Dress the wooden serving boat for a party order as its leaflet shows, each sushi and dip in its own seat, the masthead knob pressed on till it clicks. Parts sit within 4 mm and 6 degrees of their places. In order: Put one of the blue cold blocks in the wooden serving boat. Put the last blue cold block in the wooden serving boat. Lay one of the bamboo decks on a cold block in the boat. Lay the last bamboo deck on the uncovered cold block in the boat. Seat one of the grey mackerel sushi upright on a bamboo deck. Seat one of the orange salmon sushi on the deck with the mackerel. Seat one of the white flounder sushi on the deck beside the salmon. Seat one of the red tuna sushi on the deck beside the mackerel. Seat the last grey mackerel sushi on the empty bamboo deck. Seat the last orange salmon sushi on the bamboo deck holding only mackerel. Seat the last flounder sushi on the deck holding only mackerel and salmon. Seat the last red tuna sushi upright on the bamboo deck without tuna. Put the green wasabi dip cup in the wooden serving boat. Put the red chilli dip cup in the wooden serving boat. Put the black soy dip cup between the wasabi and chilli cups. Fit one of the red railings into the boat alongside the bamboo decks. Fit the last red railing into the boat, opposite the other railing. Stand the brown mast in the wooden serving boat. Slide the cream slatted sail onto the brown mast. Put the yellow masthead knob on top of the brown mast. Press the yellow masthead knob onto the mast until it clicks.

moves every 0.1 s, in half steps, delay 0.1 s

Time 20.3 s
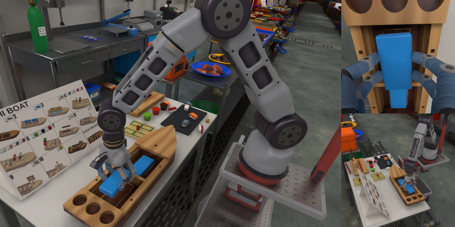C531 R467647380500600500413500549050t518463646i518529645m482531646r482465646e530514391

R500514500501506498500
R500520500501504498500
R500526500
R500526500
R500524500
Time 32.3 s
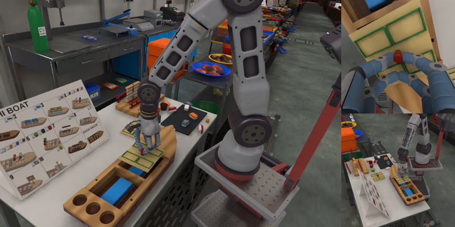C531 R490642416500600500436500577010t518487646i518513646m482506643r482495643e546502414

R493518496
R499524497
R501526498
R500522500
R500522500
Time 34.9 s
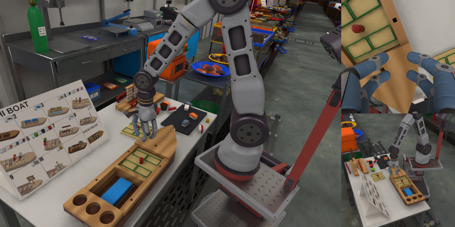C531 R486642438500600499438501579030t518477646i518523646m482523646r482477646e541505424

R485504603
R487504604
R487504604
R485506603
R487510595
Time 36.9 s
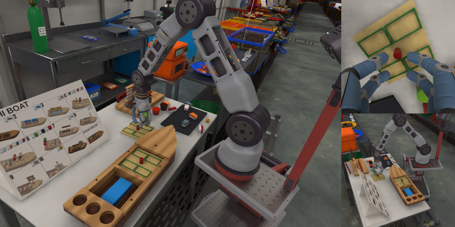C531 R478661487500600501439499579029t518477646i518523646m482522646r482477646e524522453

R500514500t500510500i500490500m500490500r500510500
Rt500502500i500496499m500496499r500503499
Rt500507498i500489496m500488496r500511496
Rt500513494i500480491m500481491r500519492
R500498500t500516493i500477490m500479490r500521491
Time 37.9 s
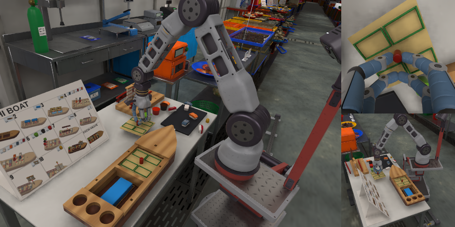C531 R478654486499600501439499579010t518487646i518512645m482505642r482494642e526520451

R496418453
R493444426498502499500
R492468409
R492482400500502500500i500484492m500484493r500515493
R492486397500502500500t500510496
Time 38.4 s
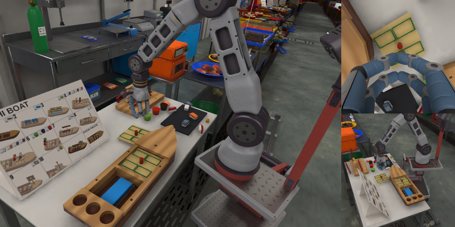C531 R477638471500600501439499580000t518493643i518504642m482505643r482494642e535509437

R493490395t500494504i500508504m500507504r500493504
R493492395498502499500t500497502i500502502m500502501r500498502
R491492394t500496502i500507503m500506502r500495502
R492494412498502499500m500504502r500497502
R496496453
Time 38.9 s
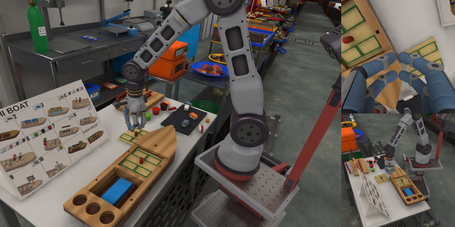C531 R475635440500600501441499581004t518489646i518509645m482509645r482490645e539505424

Rm500502501r500499501
hold
R501500503500500500500t500497501i500502501m500503500r500498500
R502504515t500494501i500506501m500506500r500495500
R503508537t500491500i500509500m500509500r500491500
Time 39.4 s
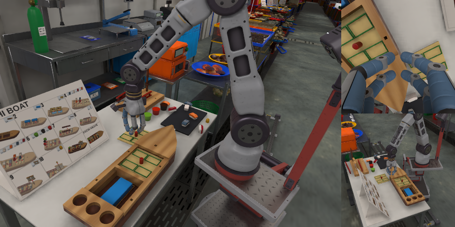C531 R474635437500600501441499581008t518488647i518512646m482512647r482488647e539505421

R507516567t500491500i500509500m500509500r500491500
R510520588
R510524599499500502500
R509526601
R510528597
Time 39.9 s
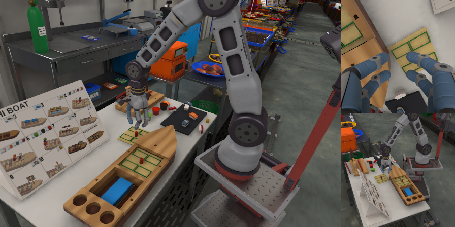C531 R476639455500600500441500581029t518477647i518522647m482522647r482478647e536508430

R508530584
R508534554
R504534524
R501520505
hold
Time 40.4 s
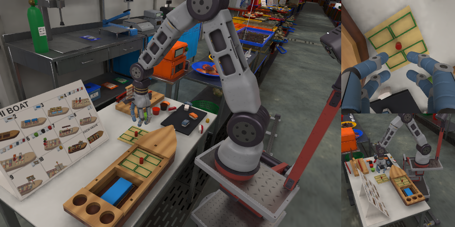C531 R478648473500600500441500581030t518477647i518522647m482523647r482477647e531513441

hold
hold
R498512499
R497526501
R497540501
R497546501
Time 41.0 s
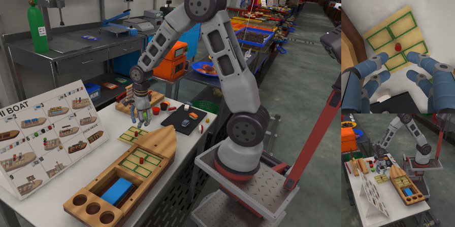C531 R477651473500600500441499581030t518477647i518522647m482523647r482477647e529515443

R498544499
R500538500t500503500i500498500m500498500r500503500
R500530500t500506500i500494500m500494500r500506500
R500524500t500506500m500491500
R500514500t500506500i500494500m500494500r500506500
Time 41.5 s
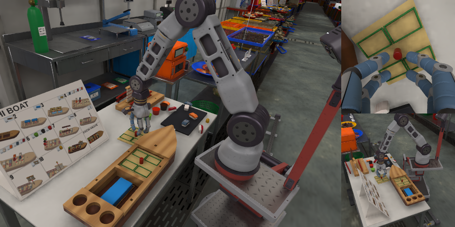C531 R477662473500600500441500581025t518480647i518520647m482521647r482480647e522520446

Rt500506500i500494500m500494500r500506500
Rt500503499i500496499m500496499r500504499
Rt500508496i500489495m500488495r500511495
R500498500t500514494i500480491m500481491r500518491
R500484500t500517493i500477489m500480490r500520490
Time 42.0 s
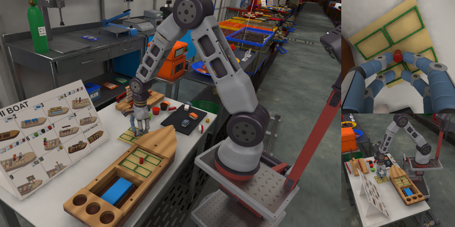C531 R477664473500600500441499581012t518486646i518514647m482510645r482489645e521521447

R500462500t500516493i500477489
R500432500t500516492i500476488m500484492r500516492
R498408499r500516492
R499396497
R499394495
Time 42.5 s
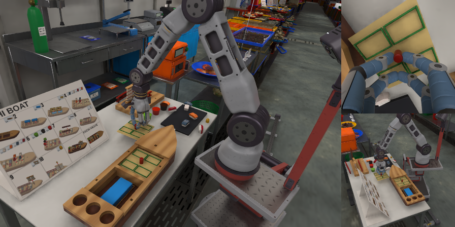C531 R477650473499600501441499581010t518488646i518513646m482505643r482494643e529514442

R501392491
R500392488
R498392485
R496394479
R497398466
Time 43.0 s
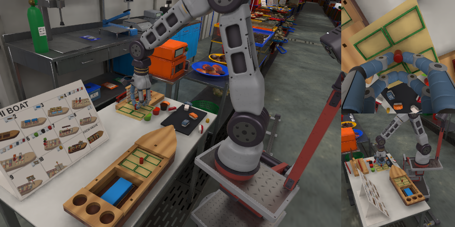C531 R477624471499600501441499581010t518488646i518513646m482505643r482494643e545504432

R496410453498502499500
R493440433
R492476416
R493508403
R492526400500502500500
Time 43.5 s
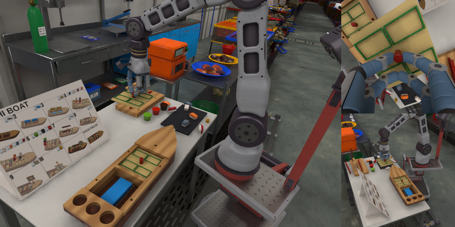C531 R476602455500600500442500581010t518488646i518513646m482505643r482494643e556500422

R492538397
R492542400498502499500
R493544403498502499500
R493546403
R493548403
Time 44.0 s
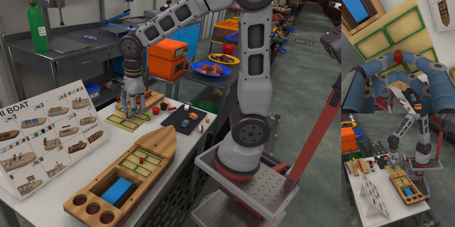C531 R474612428500600501443500582010t518488646i518513646m482505643r482494643e554500416

R492548404499502502500
R492550404
R492552404497502501500
R493554407
R493554410
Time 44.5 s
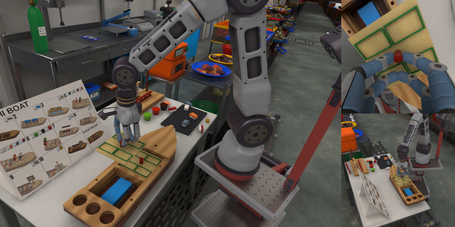C531 R473624405500600501444499583010t518488646i518513646m482505643r482494643e545502409

R495552420500502500500
R495548434
R498544461
R499538486
R499522497
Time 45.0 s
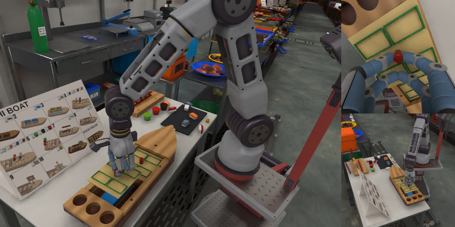C531 R472639383500600501445499584010t518488646i518513646m482505643r482494643e534508400

hold
hold
R501502498499500502500
R500508496499498502500
R500518496
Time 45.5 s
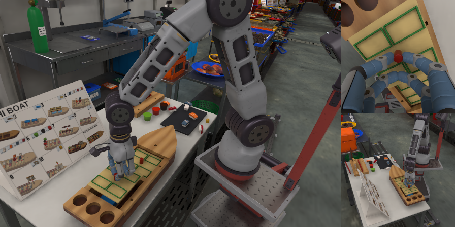C531 R472642383500600500445500584010t518488646i518513646m482505643r482494643e532509399

R499526497
R500526500
R500522500
R500520500
R500524500t500512495i500481492m500488494r500512494
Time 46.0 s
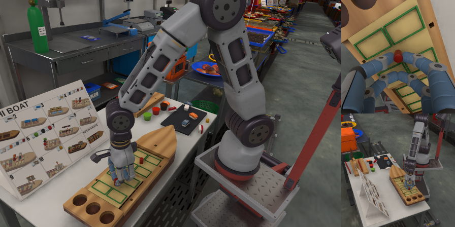C531 R472648382500600500445500583010t518488646i518513646m482505643r482494643e528511398

R500520500t500504498i500493497m500496498r500504498
R502516501t500499500i500501500m500501500r500499500
hold
R500504500
Rt500499500i500501500m500501500r500499500
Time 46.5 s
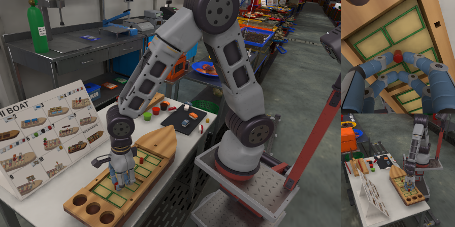C531 R472653382500600500445500583013t518486646i518515646m482506644r482492644e525513397

Rt500497500i500503500m500502500r500498500
Rt500493500i500507500m500509501r500492501
Ri500505500m500511502r500490502
Rt500497500m500510502r500491502
R500496500m500507502
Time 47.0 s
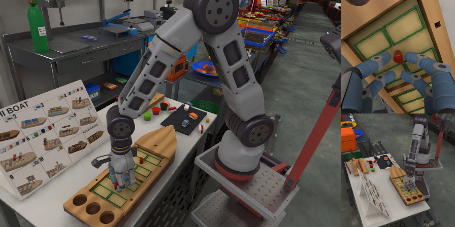C531 R472653382499600500445500583025t518480646i518521646m482514645r482486645e525513397

R500484500r500497501
R501468503r500498501
R508450514
R516440531500498500500t500498500i500502500m500503500r500497500
R532454556500494500500t500495500i500505500m500506500r500494500
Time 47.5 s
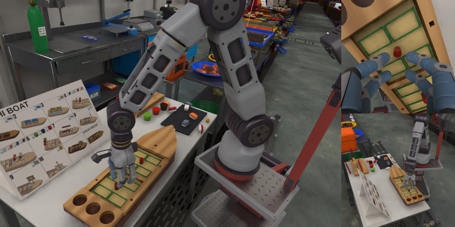C531 R472648382499600500445500583026t518479646i518521647m482520647r482480647e530510399

R543476577500492500500t500495500i500505500m500506500r500494500
R551490586500492500500
R551492589501490498500
R550492591501490498500t500499500
R552492592501490498500
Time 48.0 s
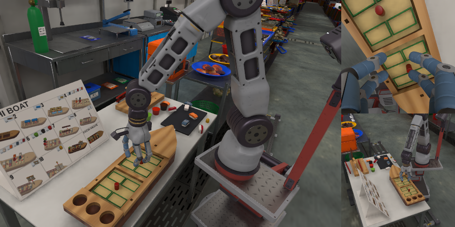C531 R483639403499600499439500579037t518474646i518526647m482526647r482473647e543503409

R553494590500492500500
R551496589502492501500
R550498591503490499500
R552498592501490498500
R552498592501492498500
